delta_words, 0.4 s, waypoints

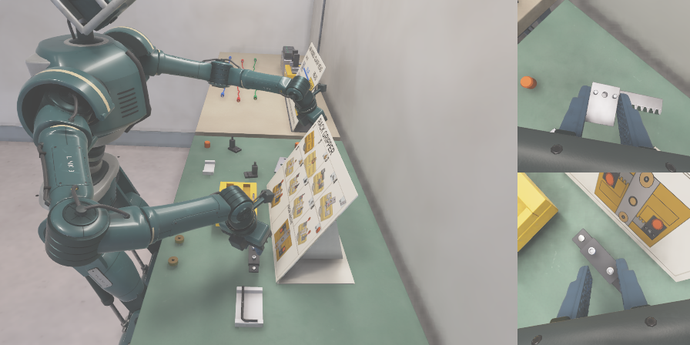R 15 654 704, 21 90 38, 86 1 -51, 30. L 241 567 1205, 47 83 28, 48 3 -88, 32. Base. Camera 705, 2 53 85, 100 -5 0

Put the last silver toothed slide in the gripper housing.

R right 0 L left 81 up 130 near 62 cw 8 close 32
